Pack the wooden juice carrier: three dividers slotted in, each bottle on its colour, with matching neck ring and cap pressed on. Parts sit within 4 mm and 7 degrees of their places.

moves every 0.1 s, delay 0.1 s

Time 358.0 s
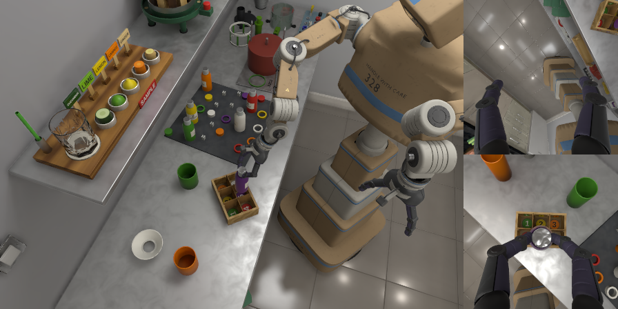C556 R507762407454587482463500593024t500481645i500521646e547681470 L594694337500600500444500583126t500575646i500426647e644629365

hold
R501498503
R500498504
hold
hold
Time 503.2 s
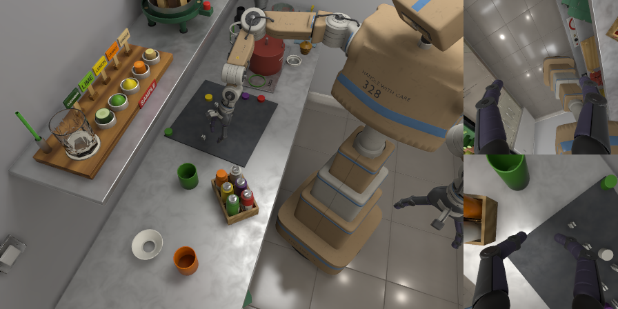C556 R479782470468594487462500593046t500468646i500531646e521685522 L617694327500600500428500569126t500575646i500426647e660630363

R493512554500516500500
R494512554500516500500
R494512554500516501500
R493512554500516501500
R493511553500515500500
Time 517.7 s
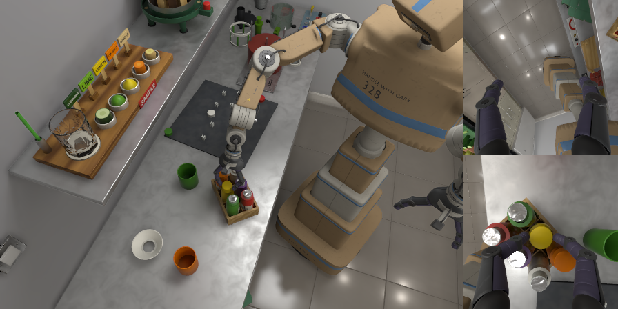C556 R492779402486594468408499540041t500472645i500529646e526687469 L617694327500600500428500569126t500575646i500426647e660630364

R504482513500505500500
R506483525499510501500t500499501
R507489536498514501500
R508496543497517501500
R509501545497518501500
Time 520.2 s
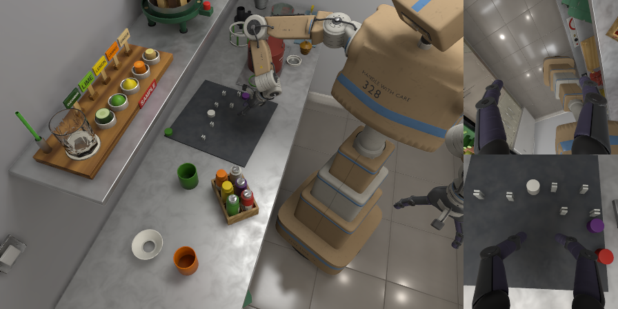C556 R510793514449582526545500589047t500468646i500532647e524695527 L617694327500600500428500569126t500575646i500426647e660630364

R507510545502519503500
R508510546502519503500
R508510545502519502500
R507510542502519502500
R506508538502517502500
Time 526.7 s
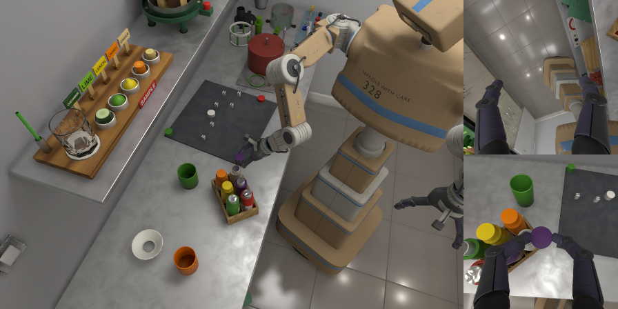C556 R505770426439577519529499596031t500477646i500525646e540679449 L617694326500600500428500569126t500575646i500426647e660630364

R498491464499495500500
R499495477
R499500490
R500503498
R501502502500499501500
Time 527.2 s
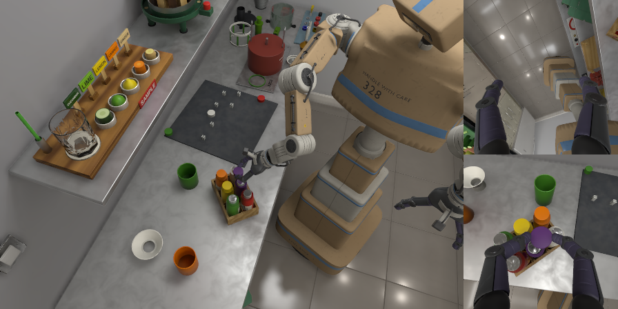C556 R504768410438577515524500597031t500477646i500525646e550682442 L617694326500600500428500569126t500575646i500426647e660630364

R501500502
hold
hold
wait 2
R500499504
hold
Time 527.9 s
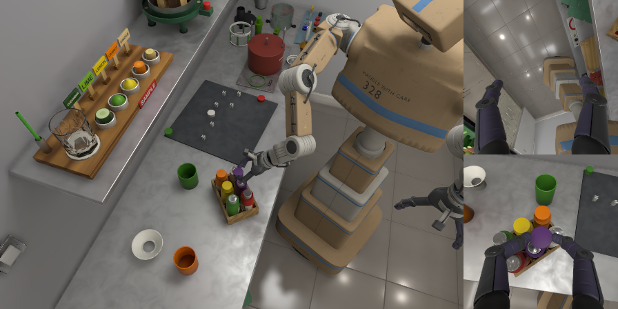C556 R504769411437576515523500597031t500477646i500525646e550682442 L617694326500600500428500569126t500575646i500426647e660630364

R500498503
hold
hold
R504500497
R507502493
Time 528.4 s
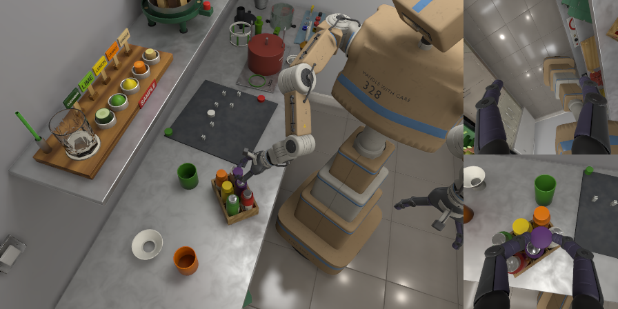C556 R504769410437576515523500597031t500477646i500525646e550682441 L617694326500600500428500569126t500575646i500426647e660630364

R508507491
R506512493e513523494
R503512497499500500500e507520498
R501510501e504515499
R501508502e504514499
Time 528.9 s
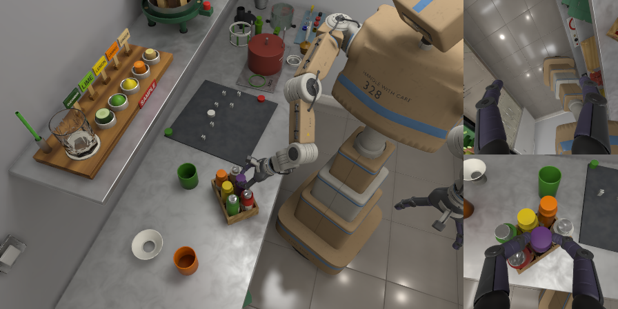C556 R506774407437577515523500597031t500477646i500525646e555689439 L617694326500600500428500569126t500575646i500426647e660630364

R501508503e505514499
R501509503e505514498
R501509502e506515498
R502509502e507515498
R502509502e508514498
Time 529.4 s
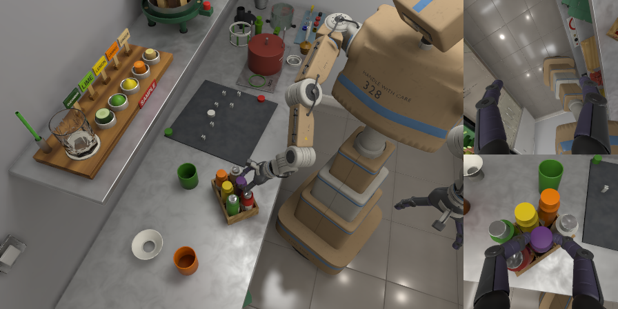C556 R506779406437576515524500597031t500477645i500525646e556695439 L617694326500600500428500569126t500575646i500426647e660630363

R502509502e506511499
R502507503e502509499
R502502503e498504500
R501497503e495499501
R500494503
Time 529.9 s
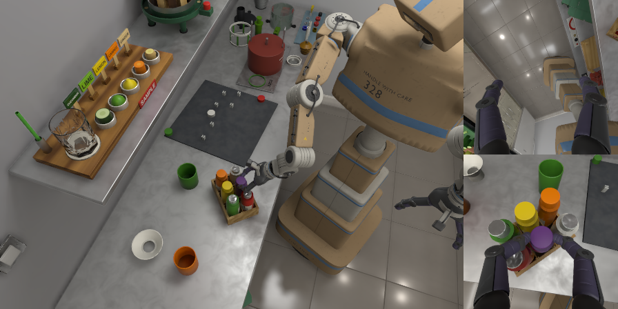C556 R506779406437576515523500597031t500477645i500525646e556697440 L617695326500600500428500569126t500575646i500426647e660630363

R500492503
R501492503
hold
hold
hold
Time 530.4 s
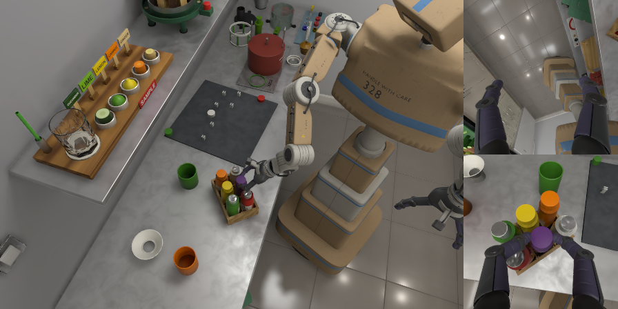C556 R506777406437577515523500597031t500477645i500525646e554694440 L617694326500600500428500569126t500575646i500426647e660630363

R501501502501501500500
R502504502502500500500
R503507502501500500500
R503510502
R503512502
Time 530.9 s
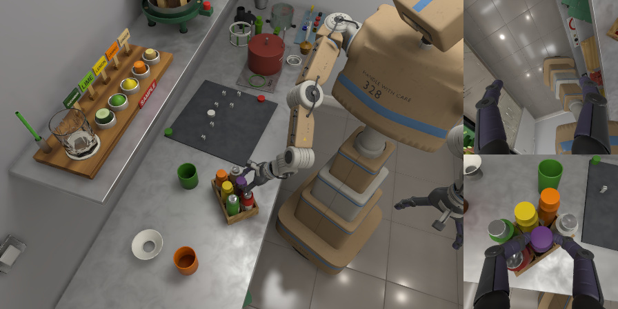C556 R506779406437576517524499597031t500478645i500525646e558697439 L617694326500600500428500569126t500575646i500426647e660630363

R504515502
R504515502
R503511503
R503503503
R502497504
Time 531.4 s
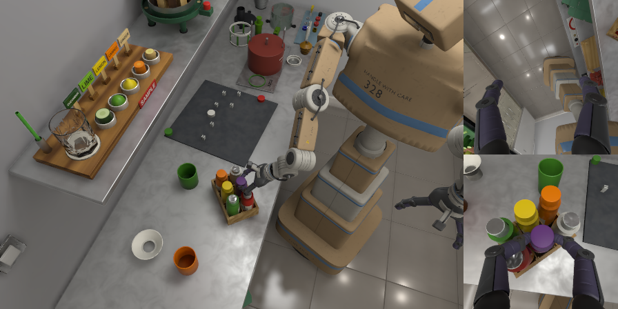C556 R507780406437575517524499597031t500478645i500526646e561700438 L617695326500600500428500569126t500575646i500426647e659630363

R501492504
R500488504
R500489504
hold
hold
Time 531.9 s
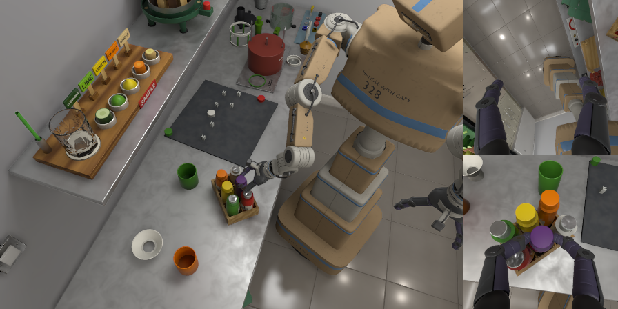C556 R506778406437576516524499597031t500478645i500525646e556696439 L617694326500600500428500569126t500575646i500426647e660630363

hold
hold
hold
hold
hold
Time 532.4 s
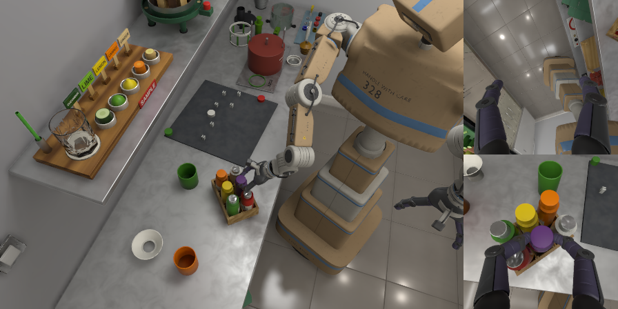C556 R506778406438576516524499597031t500478645i500525646e556696439 L617694326500600500428500569126t500575646i500426647e660630363

hold
hold
hold
hold
R502502503
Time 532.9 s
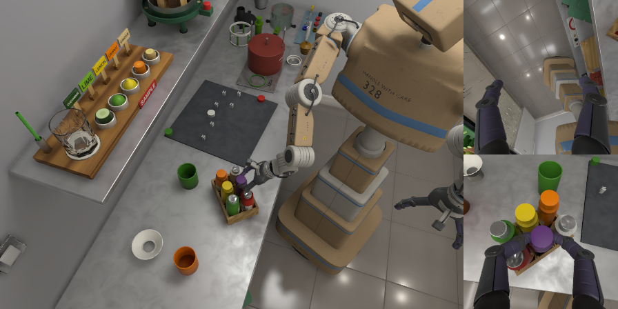C556 R506778406438576516524499597031t500478645i500525646e556696439 L617694326500600500428500569126t500575646i500426647e660630363

R503505503
R503505503
R502503502t500519493i500471489
Rt500506498i500490498
Rt500499500i500501500
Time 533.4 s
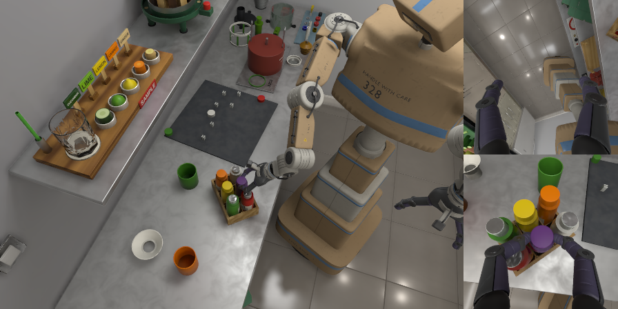C556 R507780406437576516524499597032t500477645i500526646e558698439 L617694326500600500428500569126t500575646i500426647e660630363

Rt500497500i500503500
Rt500496500i500503500
hold
hold
hold
R501497503t500496500i500502500
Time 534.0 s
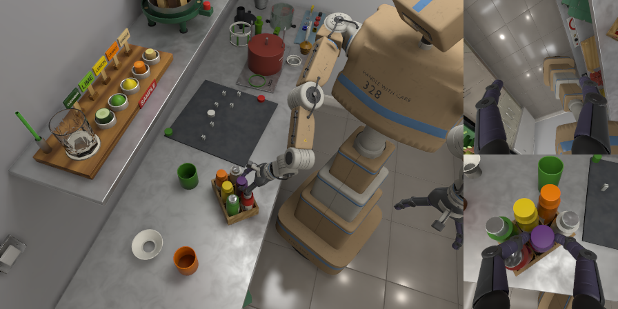C556 R507781406437576516524499597040t500473645i500529646e558698439 L617694326500600500428500569126t500575646i500426647e660630363

R501491503t500495500
R500484505t500497500
R498478513500501499500e477484509
R494476522500502499500t500499500e470479515
R489482534499503498500e464477523
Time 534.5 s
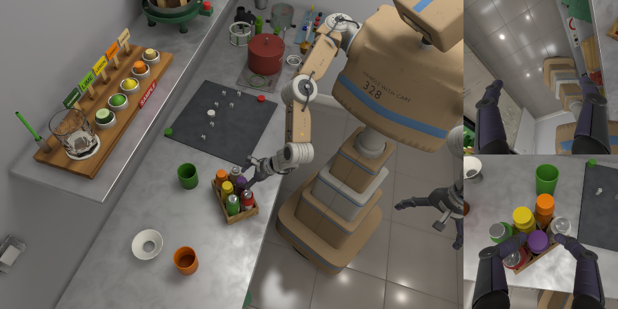C556 R506772411438577517525499597046t500469645i500531646e549691443 L617694326500600500428500569126t500575646i500426647e660630364

R487491545499505497500t500499501e464478527
R485499552499506496500e468479528
R484505555500507496500e471484531
R485509554499508495500e473494534
R485511551498509495500e475499536
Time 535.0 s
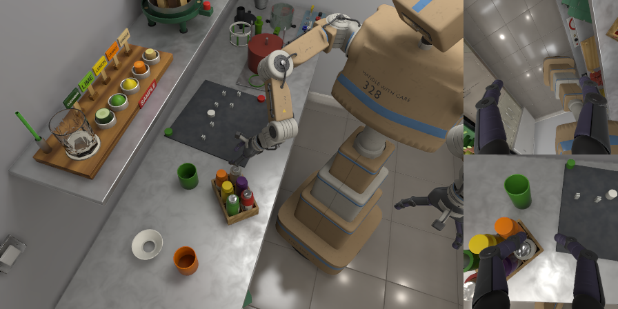C556 R499773434444580521534499594047t500468646i500531646e534681456 L617694327500600500428500569126t500575646i500426647e660630363

R484512551498509495500
R485514551498509495500
R486514550498509495500
R486515549498509495500
R485515549497509496500e489511545
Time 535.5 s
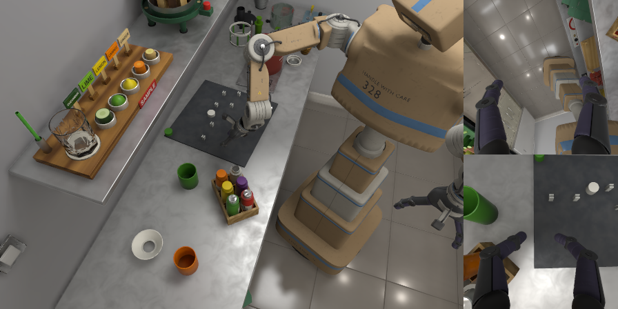C556 R489782464457587526551499586047t500468646i500531646e520683483 L617694327500600500428500569126t500575646i500426647e660630364

R485515549497508496500e492515548
R485515550497508496500e496514547
R486516549497508496500e500515543
R486515548497508496500
R486515548497508497500
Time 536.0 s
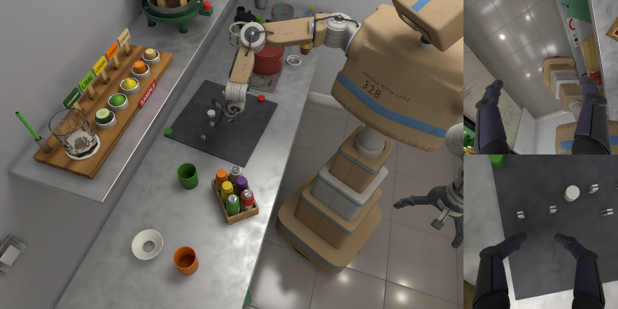C556 R482791489467591527562499578047t500468646i500531646e518689504 L617694327500600500428500569126t500575646i500426647e660630363

R486515549496507498500
R486515549497506498500
R487514546497505498500
R488513542498504498500
R492509532499503499500
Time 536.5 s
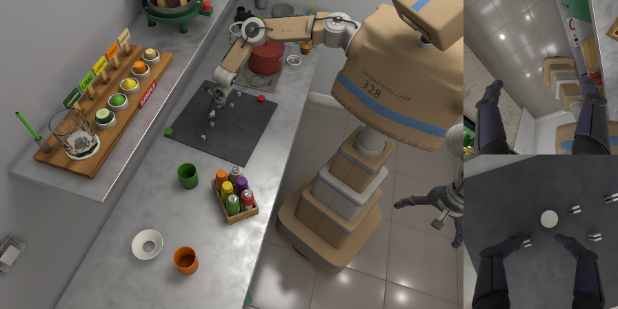C556 R474800515476594526571499570047t500468646i500531646e521693518 L617694327500600500428500569126t500575646i500426647e660630363

R496504519499502500500
R499500509
hold
R501498500
hold
hold
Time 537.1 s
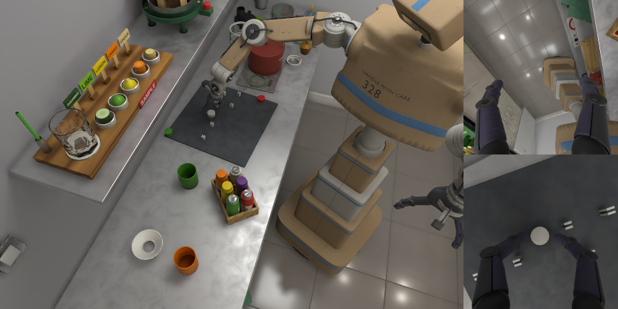C556 R471802522477594525573500568047t500468646i500531646e522695520 L617694327500600500428500569126t500575646i500426647e660630363

R502498500
hold
R503498499
R503497498
hold
R502498499
hold
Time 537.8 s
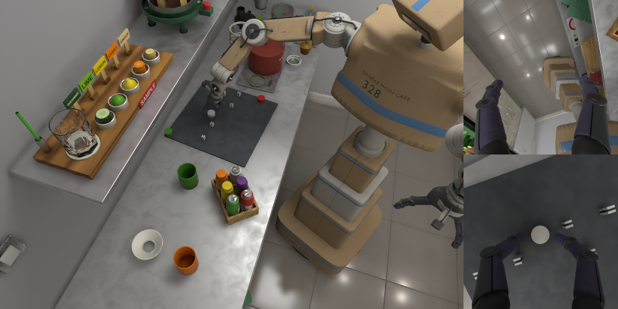C556 R472802521477594525573500568047t500468646i500531646e522695520 L617694327500600500428500569126t500575646i500426647e660630363

hold
R502506500
R502513500
R502514500
R502511500
R502505500
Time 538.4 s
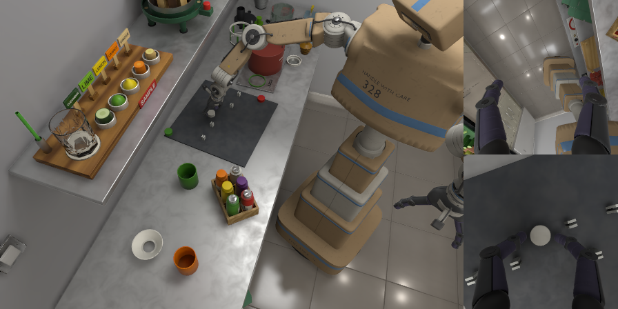C556 R472807521477594525573500568047t500468646i500531646e522699518 L617694327500600500428500569126t500575646i500426647e660630363

hold
hold
Rt500506500i500496501
hold
Rt500506500i500495500
Rt500506500i500494500
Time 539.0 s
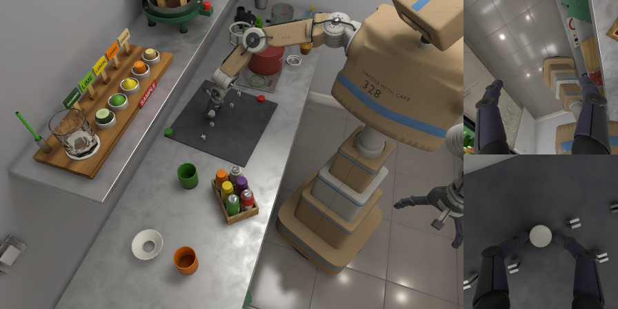C556 R472809521477594525573500568040t500472646i500529647e522701517 L617694327500600500428500569126t500575646i500426647e660630363

Rt500506500i500494500
Rt500505498i500493498
Rt500513495i500479492
Rt500522491i500466485
Rt500525489i500464483
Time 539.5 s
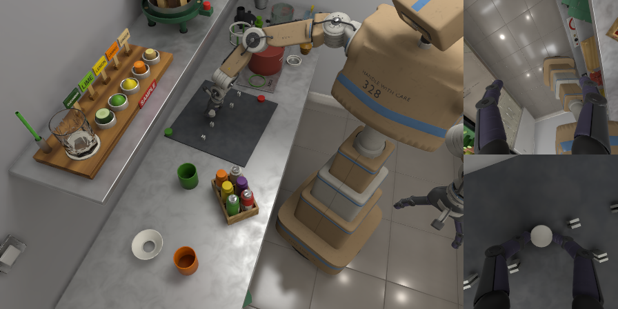C556 R472809521477594525573500568032t500476646i500525646e522701517 L617694327500600500428500569126t500575646i500426647e660630363

R502493500t500525489
R502486500i500464484
R502480497t500524490
R504477492
R508478478500499500500
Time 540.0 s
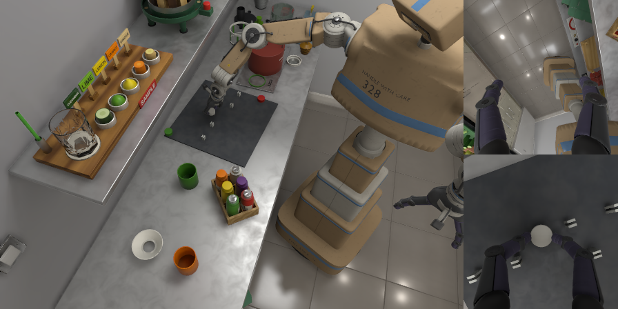C556 R472803520477594525573500568031t500477645i500525646e522695520 L617694327500600500428500569126t500575646i500426647e660630363

R512479464500498500500
R514479454500497500500
R515479450500497500500
R516479448500497500500
R516480451501496499500
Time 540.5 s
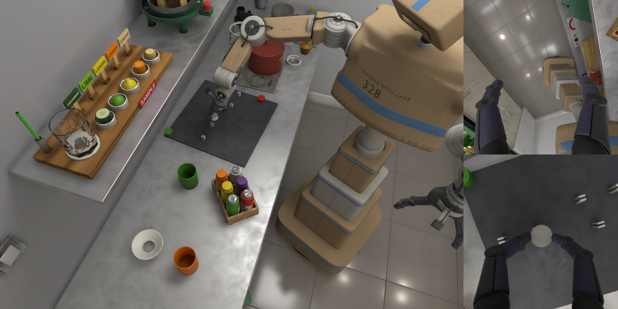C556 R478792498475594523570501572031t500477645i500525646e519690513 L617694327500600500428500569126t500575646i500426647e660630363

R515479450501496499500
R515479450500496500500
R516478448500496500500
R516479449500496500500
R516479450500496500500e504489455
